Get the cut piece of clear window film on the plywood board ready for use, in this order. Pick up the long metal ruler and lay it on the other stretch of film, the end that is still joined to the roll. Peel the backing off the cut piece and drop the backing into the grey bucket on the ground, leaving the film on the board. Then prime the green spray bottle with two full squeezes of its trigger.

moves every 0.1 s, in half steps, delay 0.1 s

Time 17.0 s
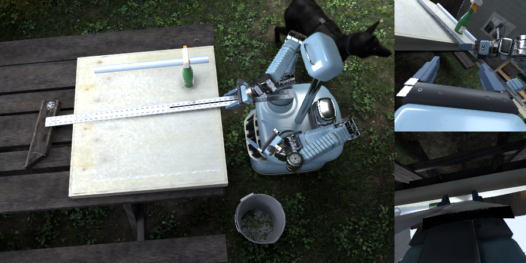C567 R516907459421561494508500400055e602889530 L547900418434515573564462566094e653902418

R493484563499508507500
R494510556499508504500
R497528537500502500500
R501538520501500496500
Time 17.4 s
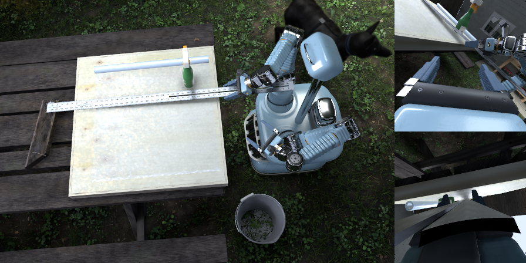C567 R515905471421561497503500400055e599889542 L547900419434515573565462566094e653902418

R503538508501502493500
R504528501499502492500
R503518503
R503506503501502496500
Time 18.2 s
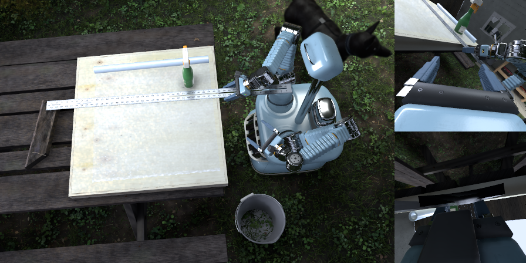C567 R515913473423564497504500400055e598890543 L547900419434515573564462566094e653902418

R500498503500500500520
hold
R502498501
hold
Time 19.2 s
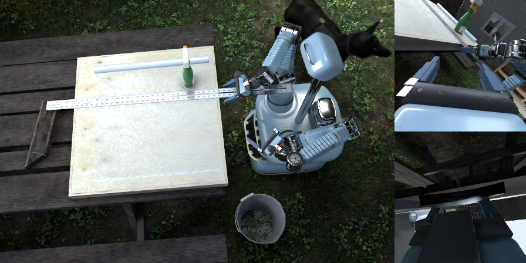C567 R515913473423564497504500400075e598890543 L547900419434515573564462566094e653902418

R511468502
R520448501498502499500
R523444501491508498500
R517454502478516495500
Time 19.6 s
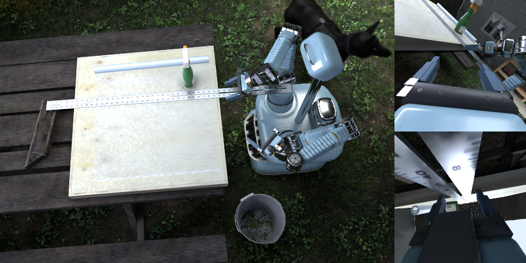C567 R518906473424565497503499400075e599890543 L547900419434515573564462566094e653902418

R513464503467524493500
R509468505461528490500
R510468503454534489500
R510466503448538487500
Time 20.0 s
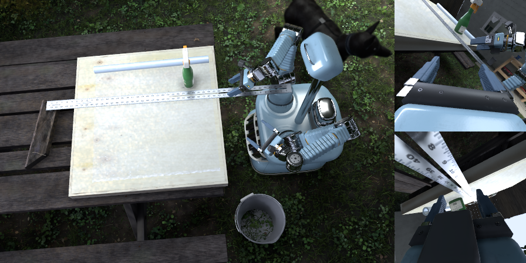C567 R520898474428569494481472406075e599889541 L547900419434515573564462566094e653902418

R511464502439542485500 L496496502497500500500
R511460502434548485500 L486492504496500499500
R513456503428552483500 L471488506491500498500
R515450505423554482500 L450482509484498497500
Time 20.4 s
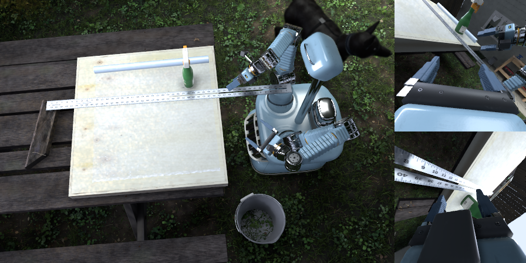C567 R523890474432572484450439439075e599889541 L544899419434518573564463567094e651900417

R513456500423558476484 L429476512475498495500
R513466490427562469500e509496471 L409470517471498494500
R513480479433562464467e514494454 L399472516470498492500
R512484474438560462500 L393474516470498492500
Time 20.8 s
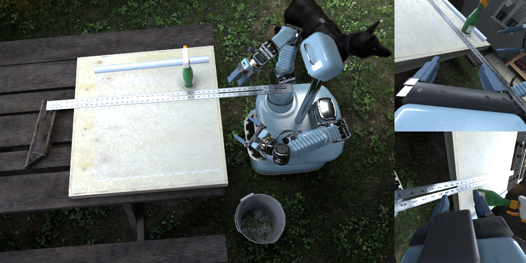C567 R526884472438574474423436501045e600889537 L527894422435535567562474574094e636895412

R510488477443556464482 L392484518468496494500
R508490478448552466500 L390496521470496495500
R509490481452546470488 L390506521471496494500
R507492482458540472500 L390516521474498493500
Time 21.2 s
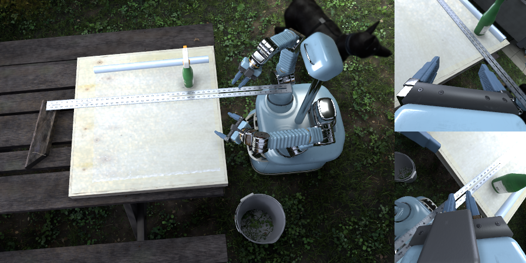C567 R527882468445577468420462545020e600889532 L507893425436550558560485579094e621892407

R507492485464536477494 L392522521473498495500
R506492487469530481500 L395526521474498496500
R506492490475524483492 L408528521480498496500
R505494491481520486500 L429534521489498498500
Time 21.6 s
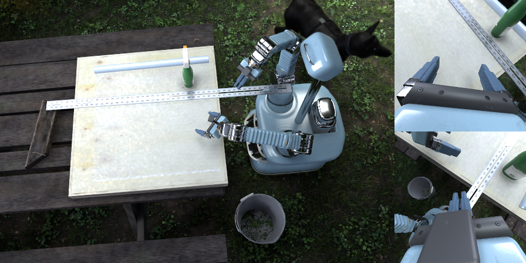C567 R528881464450577461431491572000e600889529 L483899429438563547559498581094e592896398

R505494494485514490500 L454534516494498500500
R505494497490508494500 L474526512
R503496500494504498500 L486514507
hold
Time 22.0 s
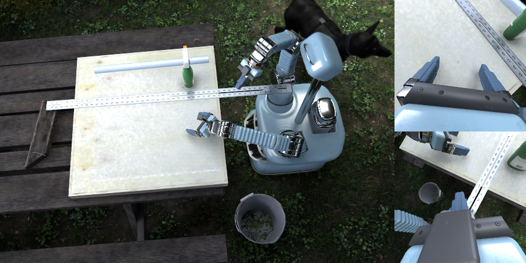C567 R529880463451577459436500577000e600889529 L476905432438564545558500581094e586898398

L499500502
L502498501
hold
hold
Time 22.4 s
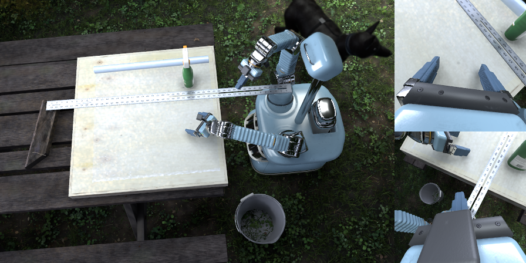C567 R529880463451577459436500577000e600889529 L476905432438564545558500581094e586898398

L502496501
L502494501
L503492503
hold
hold
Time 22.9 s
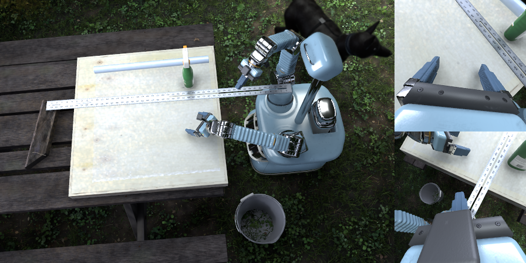C567 R529880463451577459436500577000e600889529 L476905432438564545558500581094e586898398

hold
L502498501
L502500501
L502502501
L502502501
L502502501
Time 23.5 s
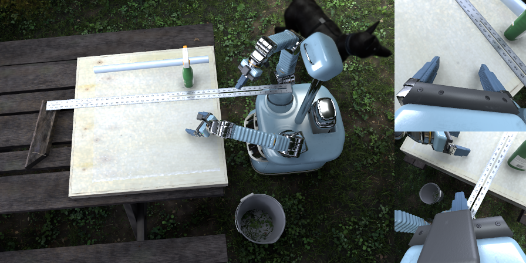C567 R529880463451577459436500577000e600889529 L476905432438564545558500581094e586897398

L502502501
L502504501
L502504501
L502502501
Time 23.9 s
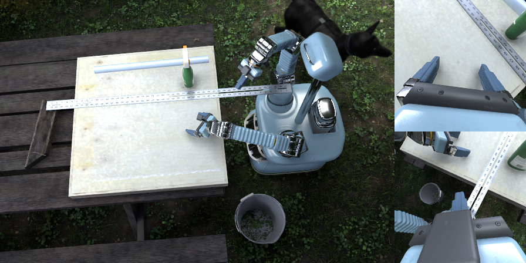C567 R529880463451577459436500577000e600889529 L476907432438564545558500581094e587897398

L502504501
L502496501500500500500
hold
hold
